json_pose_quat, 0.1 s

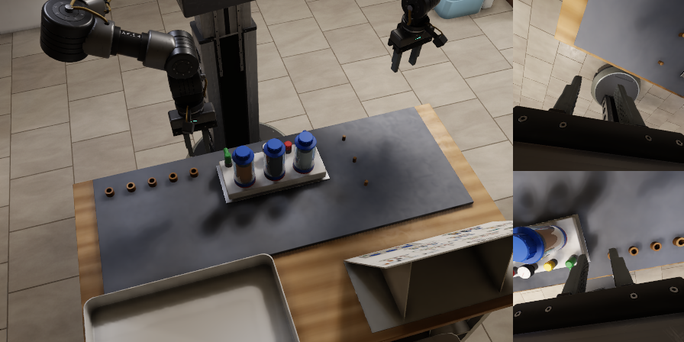R 483 -263 169, 21 -2 -98, -10 -100 0, 32. L 442 356 209, 0 0 -100, 10 -99 0, 50. Base. Camera 1322 -400 1200, -56 19 -81, 36 93 -3
{"right": {"position": [0.483, -0.263, 0.169], "rotation": [0.006, 0.993, -0.049, 0.104], "gripper": 0.032}, "left": {"position": [0.442, 0.356, 0.209], "rotation": [0.000, -0.999, -0.052, 0.000], "gripper": 0.050}, "base": [0.000, 0.000, 0.000]}

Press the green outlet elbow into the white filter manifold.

{"right": {"position": [0.493, -0.318, 0.180], "rotation": [0.005, 0.997, -0.049, 0.062]}, "left": {"position": [0.442, 0.357, 0.209]}}
